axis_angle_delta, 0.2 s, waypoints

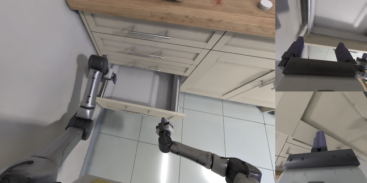R 354 -144 398, 82 0 -57, -41 71 -58, 0. L 511 266 549, 0 0 -100, 0 -100 0, 94. Base. Camera 214 11 1214, 36 7 -93, 19 -98 0

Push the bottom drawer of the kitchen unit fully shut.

right position: 6.0 0.0 -0.1; rotation: 0.37 0.69 -0.63 2.5; gripper: 0.0
left position: 0.1 0.0 0.0
base: 0.0 0.0 0.0
